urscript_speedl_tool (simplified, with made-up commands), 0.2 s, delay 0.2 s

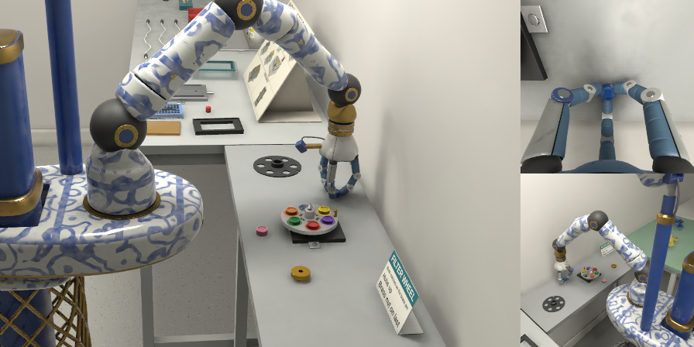R 210 801 1557, 0 100 -1, 39 1 92, 20, tips 0 -17 146, 16 10 146, -15 9 146. Base. Camera 817, 2 44 90, 100 -4 0

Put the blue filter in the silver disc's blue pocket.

speedl(in_tool([0.012, -0.061, -0.091, 0.00, 0.00, 0.00]), a=5)
rq_move(245)
set_thumb([0.000, 0.000, 0.000])
set_index([0.000, 0.000, 0.000])
set_middle([0.000, 0.000, 0.000])
set_base([0.000, 0.000, 0.00])
